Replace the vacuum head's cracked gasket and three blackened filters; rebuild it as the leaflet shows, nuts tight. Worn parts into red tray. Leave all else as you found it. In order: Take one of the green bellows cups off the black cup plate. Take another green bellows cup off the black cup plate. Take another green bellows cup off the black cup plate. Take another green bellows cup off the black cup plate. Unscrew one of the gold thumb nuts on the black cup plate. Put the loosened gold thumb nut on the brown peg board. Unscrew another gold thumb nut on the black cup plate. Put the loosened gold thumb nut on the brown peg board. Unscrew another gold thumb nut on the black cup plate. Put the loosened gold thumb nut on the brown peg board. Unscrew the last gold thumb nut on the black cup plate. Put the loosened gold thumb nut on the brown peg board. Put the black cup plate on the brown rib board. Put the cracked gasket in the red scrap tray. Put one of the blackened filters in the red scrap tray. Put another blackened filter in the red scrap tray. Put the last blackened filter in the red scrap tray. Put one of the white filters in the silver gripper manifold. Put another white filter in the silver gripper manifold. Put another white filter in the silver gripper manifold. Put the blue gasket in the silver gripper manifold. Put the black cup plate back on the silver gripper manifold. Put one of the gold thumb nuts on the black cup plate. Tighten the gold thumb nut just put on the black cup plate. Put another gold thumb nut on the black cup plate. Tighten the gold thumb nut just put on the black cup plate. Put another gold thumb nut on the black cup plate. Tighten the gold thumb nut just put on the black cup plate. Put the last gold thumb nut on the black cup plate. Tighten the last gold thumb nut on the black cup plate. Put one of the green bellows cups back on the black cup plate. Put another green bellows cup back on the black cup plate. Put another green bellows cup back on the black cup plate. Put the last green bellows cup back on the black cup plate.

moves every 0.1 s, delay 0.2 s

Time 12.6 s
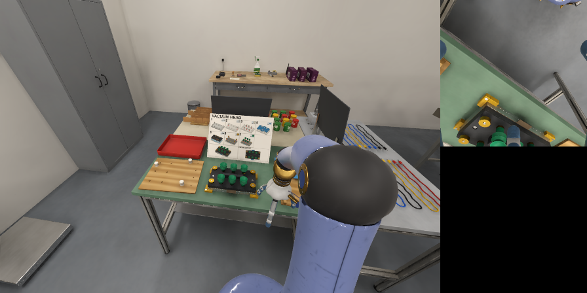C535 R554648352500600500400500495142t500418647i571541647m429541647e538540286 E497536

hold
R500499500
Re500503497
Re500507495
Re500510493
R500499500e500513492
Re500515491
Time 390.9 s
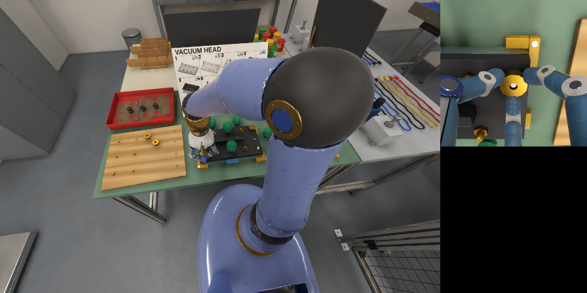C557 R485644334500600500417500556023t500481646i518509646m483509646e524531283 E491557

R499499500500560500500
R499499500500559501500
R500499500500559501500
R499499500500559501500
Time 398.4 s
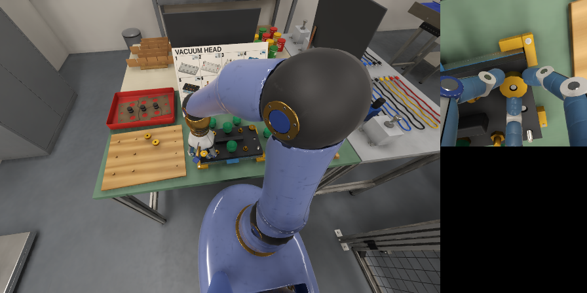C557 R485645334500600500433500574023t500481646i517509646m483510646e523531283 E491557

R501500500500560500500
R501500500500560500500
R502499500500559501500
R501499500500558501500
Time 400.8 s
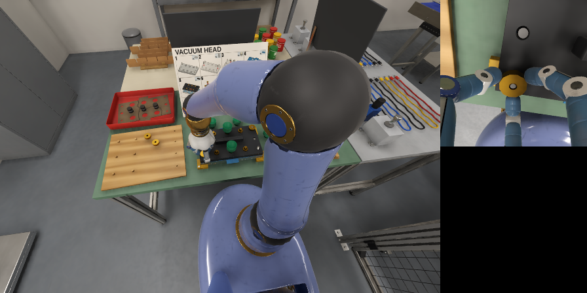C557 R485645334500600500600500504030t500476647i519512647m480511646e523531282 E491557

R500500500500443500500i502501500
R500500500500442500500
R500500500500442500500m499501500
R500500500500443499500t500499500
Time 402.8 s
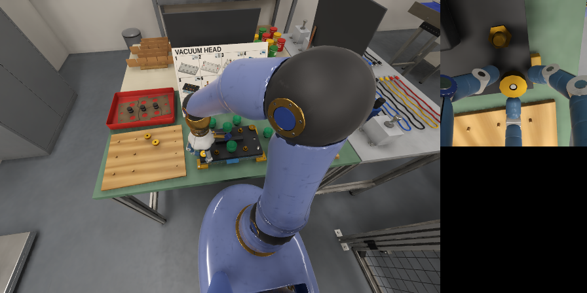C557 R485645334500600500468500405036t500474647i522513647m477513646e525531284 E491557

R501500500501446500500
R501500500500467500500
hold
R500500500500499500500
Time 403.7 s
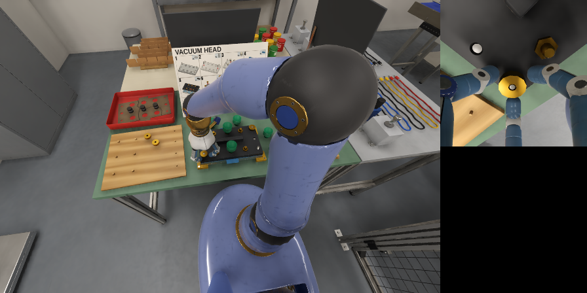C557 R485645334500600500540500408033t500475647i521512647m478512646e525531284 E491557

Rt500500499i495497500m504498500
Rt500499500i495497500m500501500
Rt500506498i494496497m505497498
Rt500512496i489494493m511494494
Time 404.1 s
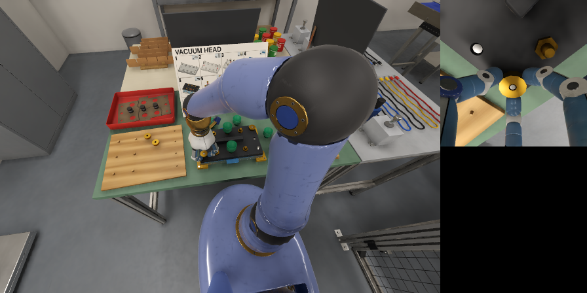C557 R485645334500600500540500408027t500477647i516509648m481511647e525531284 E491557

R499500500500504500500i489494493m512493494
R500500500500524500500
R500499500500547501500m510493495
R500499500500557501500t500510496i488493494m511492495
R500499500500559500500t500512495i485492492m512491494
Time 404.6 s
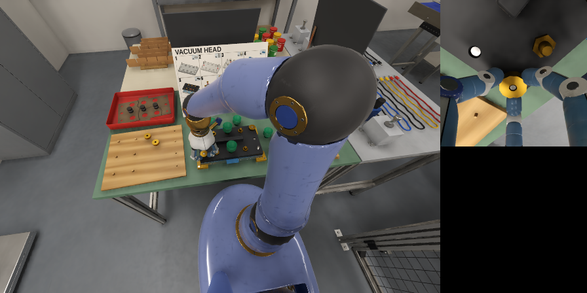C557 R485645334500600500516500401024t500479647i516509646m482511646e525531284 E491557

R500499500500559500500t500513494i484492491m514490492
R500500500500560500500i483491491
R500499500500559500500m514489492
R500499500500559501500
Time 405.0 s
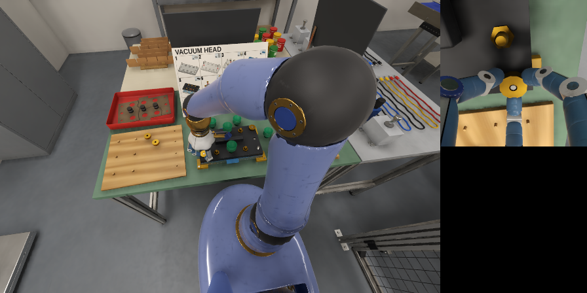C557 R485645334500600500433500426023t500480646i516509646m483511646e524531284 E491557

R500499500500560501500
R500499500499560501500
R500499501499559500500
R501499501500559500500
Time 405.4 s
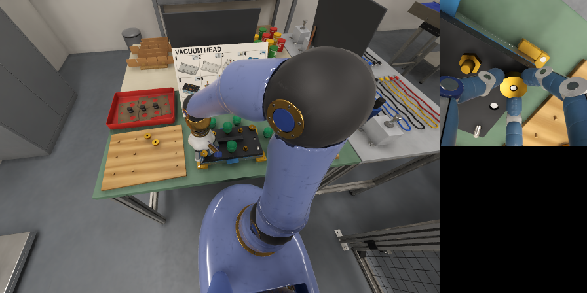C557 R485645334500600500400500505023t500480646i516509646m483511646e524531284 E491557

R501499500500560500500
R501499500500560501500
R501500500500560501500
R501499500500559500500i482492490
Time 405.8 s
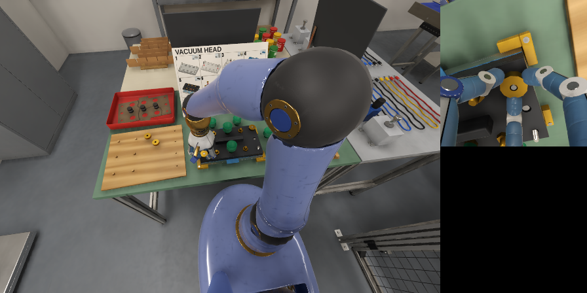C557 R485645334500600500441501581023t500480646i517509647m483511646e524531284 E491557

R501499500500558500500
R501499500500559500500
R501499500500559500500
R501499500500559500500
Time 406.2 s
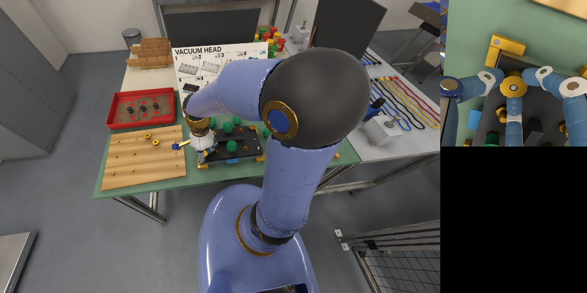C557 R485645334500600500525500597023t500480646i516509647m483511646e523531283 E491557

R501499499500559500500e497499496
R501499499500559500500
R501499499500559500500
R501499499500560500500
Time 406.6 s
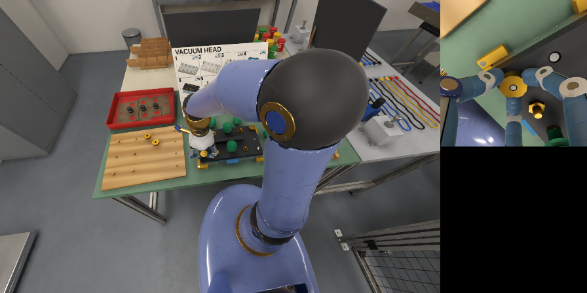C557 R485645334500600500591500541023t500480646i516509647m483510646e522531283 E491557

R501499499500558500500
R501499499500555500500
R500499499500534500500
R500499499500513500500
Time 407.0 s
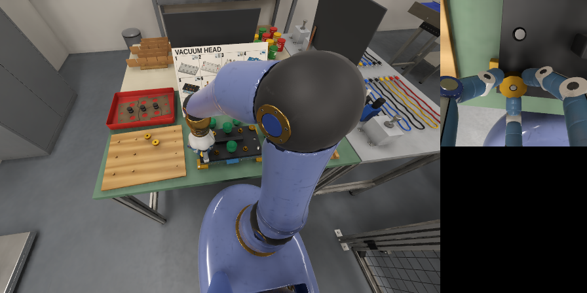C557 R485645334500600500590500456023t500480646i516509646m482510646e522531282 E491557

hold
hold
R500499499500498500500t500510496i487494493m510492494
R500499499500496500500t500503499i495498498m504497498
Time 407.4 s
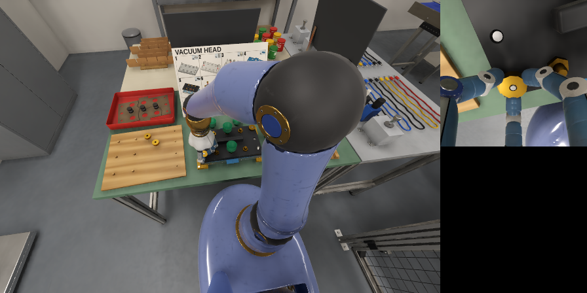C557 R485645334500600500578500438023t500480646i516509646m482510646e522531282 E491557

R500499499500491500500t500499500i501500500m499500500
R500499499500483500500t500499500i501500500m499501500
R500500500500467500500t500498500i501501500m499501500
R500500500500452500500t500498500i502501500m498502500
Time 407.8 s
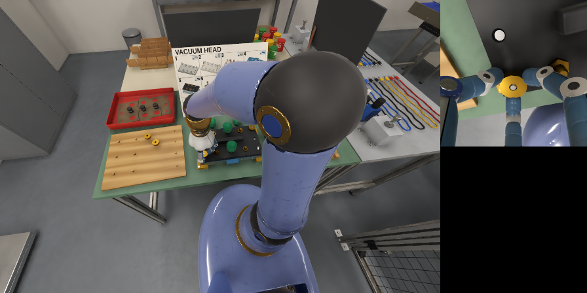C557 R485645334500600500584500446026t500478647i517510647m481510646e522531282 E491557

R500500500500446500500t500496500i503501500m497502500
R500500500500444500500t500498500i503500499m498501500
R500500500500444499500i503501499
R500499500500444499500
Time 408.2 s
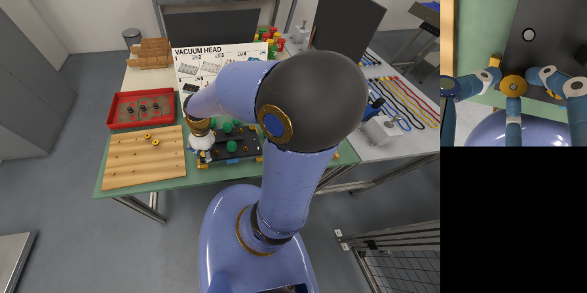C557 R485645334500600500599500513032t500475647i520512647m479512646e522531283 E491557

R500499500500444500500t500499500m499501500
R501500500500445500500
R501500500500444500500
R500500500500445500500
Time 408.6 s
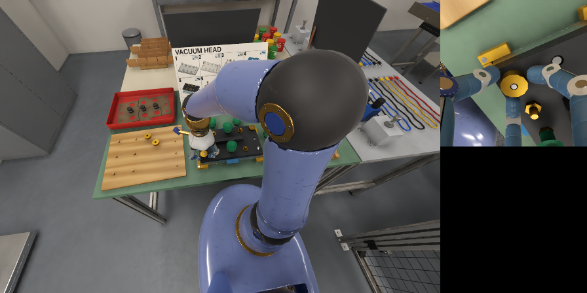C557 R485645334500600500556500583035t500474647i522513646m478512646e523531283 E491557

R500500500500445500500
R500500500500444500500
R500500500500444500500
R500500500500445499500
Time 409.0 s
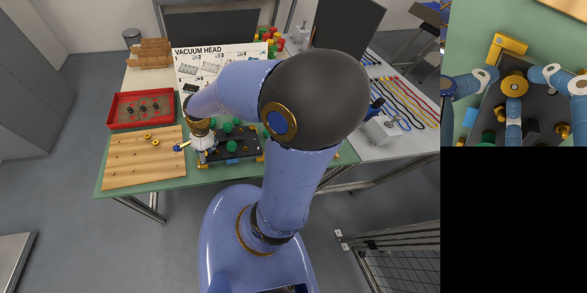C557 R485645334500600500476500597036t500474647i522513646m478513646e523531283 E491557

R500500500500444499500
R500499500500444500500
R500499500500444500500
R500500500500444499500
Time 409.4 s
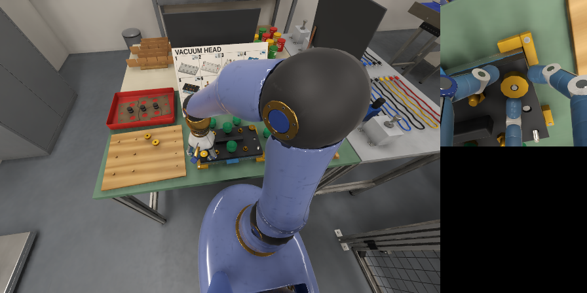C557 R485645334500600500412500548036t500474647i522513646m478513646e524531284 E491557

R500500500500445499500
R500500500500444500500
R500500500500445500500
R500500500500444500500
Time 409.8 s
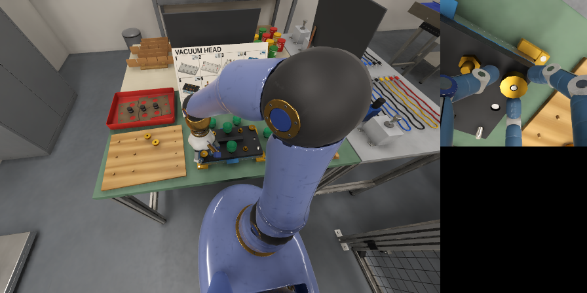C557 R485645334500600500406500466036t500474647i522513646m478513646e524531284 E491557

R500500500500444500500
R500499500500445500500
R500499500501445500500
R501500500501449500500
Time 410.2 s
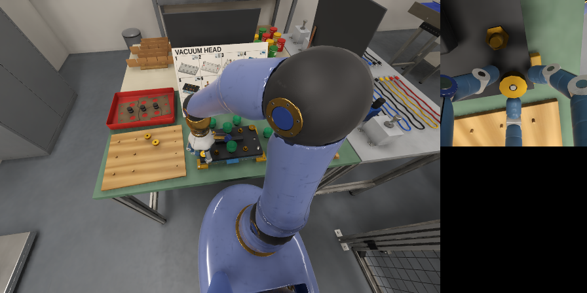C557 R485645334500600500463500407036t500474647i522513646m478513646e524531284 E491557

R501500500500467499500
R500500500500488500500
hold
hold
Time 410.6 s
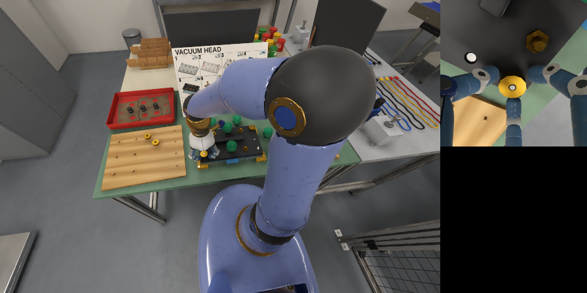C557 R485645334500600500522500402036t500474647i522513646m478513646e525531284 E491557

Rt500503500i498499501m502499501
Rt500506500i497498501m503498501
Ri496498500m504498500
Rt500506500i495497500m505497500
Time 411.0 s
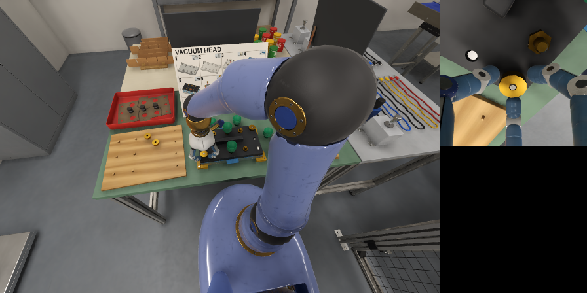C557 R485645334500600500522500402032t500476647i521512647m479512647e525531284 E491557

Rt500500499i495497500m505497500
Rt500500499i495497500m501499500
Rt500507497i494497497m507496497
Rt500520492i481489488m521488488
